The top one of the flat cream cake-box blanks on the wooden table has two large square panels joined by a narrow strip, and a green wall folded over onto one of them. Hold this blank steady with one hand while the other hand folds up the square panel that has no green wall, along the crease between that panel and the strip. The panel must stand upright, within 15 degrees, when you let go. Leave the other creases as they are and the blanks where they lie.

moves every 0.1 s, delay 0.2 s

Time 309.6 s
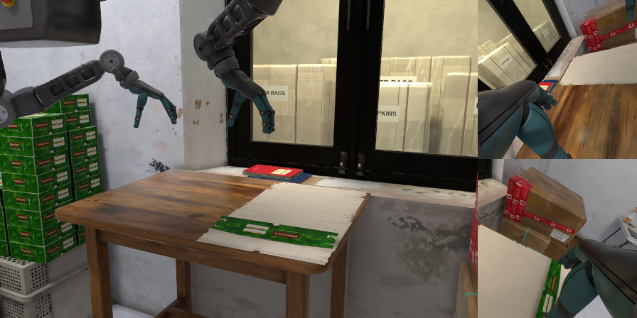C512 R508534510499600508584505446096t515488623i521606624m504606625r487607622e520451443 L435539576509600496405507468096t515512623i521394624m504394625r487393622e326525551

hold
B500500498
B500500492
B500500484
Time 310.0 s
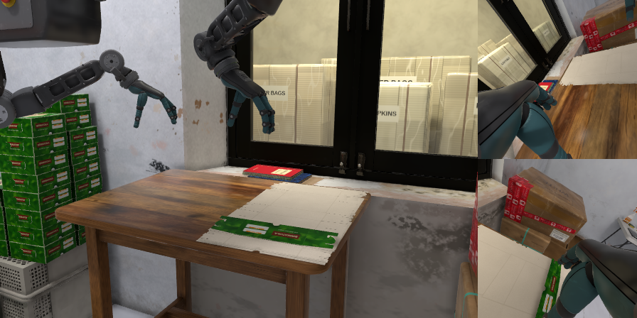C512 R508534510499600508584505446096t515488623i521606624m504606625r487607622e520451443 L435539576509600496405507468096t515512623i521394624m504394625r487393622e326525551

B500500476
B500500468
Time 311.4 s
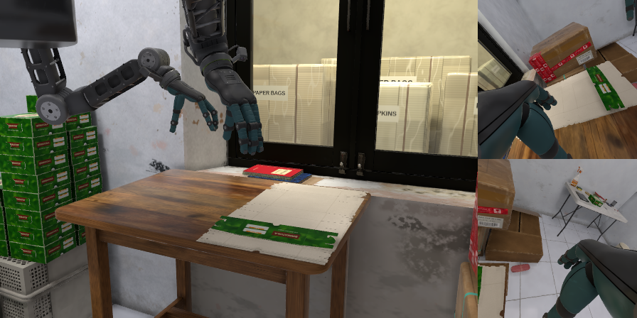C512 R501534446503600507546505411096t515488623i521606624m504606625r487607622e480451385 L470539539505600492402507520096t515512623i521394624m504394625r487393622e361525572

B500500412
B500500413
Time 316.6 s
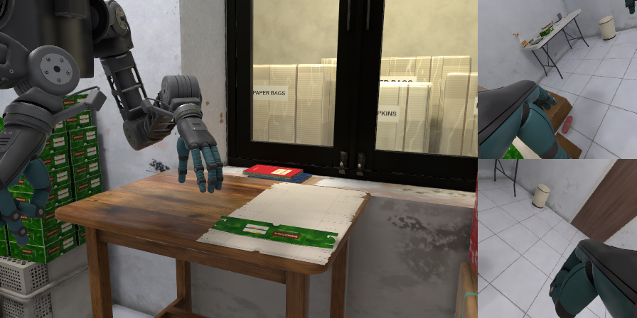C512 R431553376507600503467505406000t524546583i517550625m506544577r490539570e368470349 L477558462498600491447507585096t515512623i521394624m504394625r487393622e428544563

Rt498500498 Lt560434481i504473484m500477494r498484493
Lt543413461i505469477m500465485r496469483
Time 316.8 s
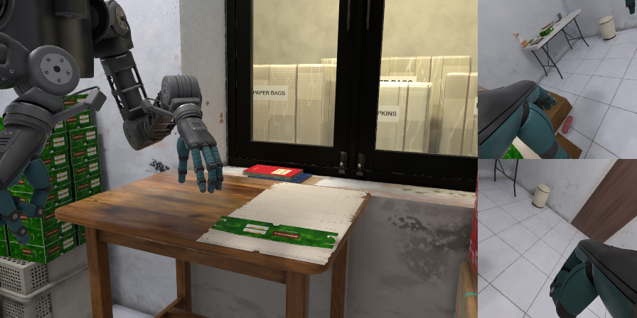C512 R431553376507600503467505406000t523545582i517548625m507543575r490540567e368470349 L477558462498600491447507585096t518511624i521393624m504393625r487393622e428544563

Lt503416453i503480483m500470483r496475485
Lt480445467i502490490r497480484
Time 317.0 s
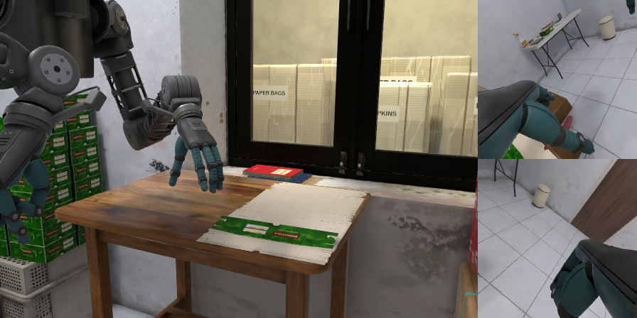C512 R431553376507600503467505406000t522544582i517548625m506543574r490540566e368470349 L477558462498600491447507585087t558482622i523379617m504381623r487387619e428544563

Lt480475487m501491492
Lt489493497i500504503m501499499
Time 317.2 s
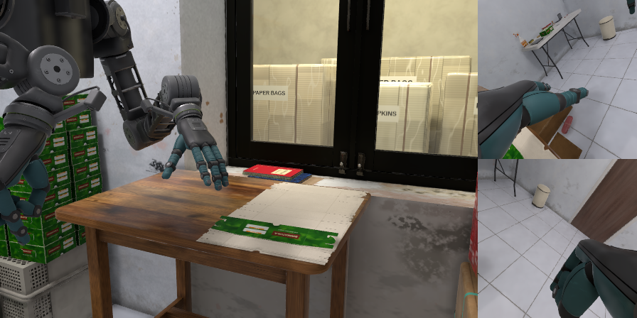C512 R431553376507600503467505406000t521544581i517548625m506543574r490540566e368470349 L477558462498600491447507585049t580423589i526362603m504357612r484365608e428544563

Lt499500501i498525511m501516510r501507505
Lt502503503i497546508m500543515r502530515
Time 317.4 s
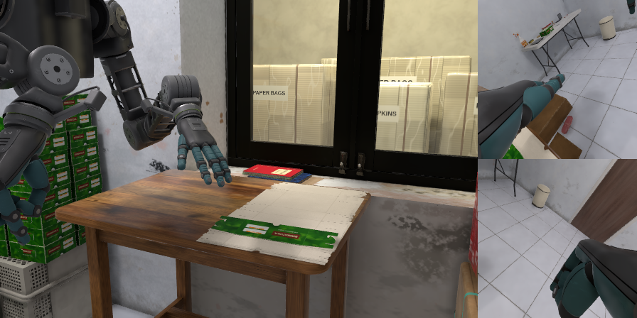C512 R431553376507600503467505406000t521544581i517548625m506543574r490540566e368470349 L477558462498600491447507585029t562400576i526361602m504351606r483358601e428544563

Lt505506504i497550498m500554506r504552511
Lt504505503m500544497r503551501
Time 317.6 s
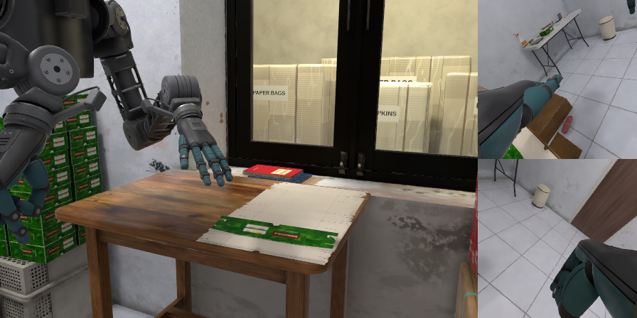C512 R431553376507600503467505406000t521544581i517548625m506543574r490540566e368470349 L477558462498600491447507585022t559398576i526368609m505354609r483358600e428544563

Li500512495m500523494r502535492
Li500504497m500509497
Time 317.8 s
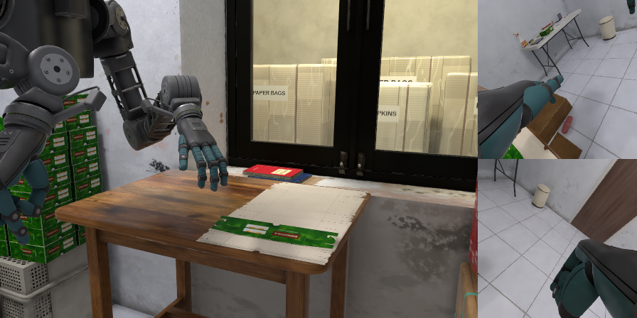C512 R431553376507600503467505406000t521544581i517548625m506543574r490540566e368470349 L477558462498600491447507585000t561401578i523406612m505390620r485387614e428544563

Lm500505497
R500501501501500500500 L500500501i500502498
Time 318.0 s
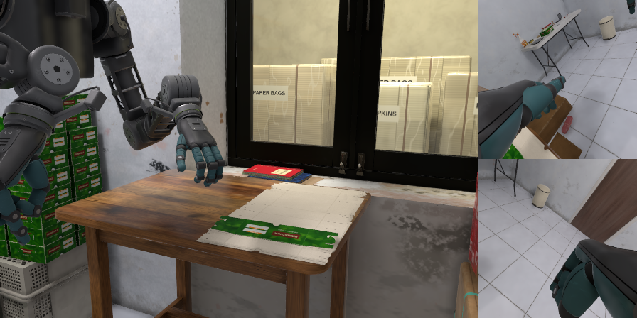C512 R431553376507600503467505406000t521544581i517548625m506543574r490540566e368470349 L477558462498600491447507585000t563404580i523417607m505411614r487416609e428544563

R503508510506502500500 L504501506500496500500
R506517521513505500500 L508502513500492500500
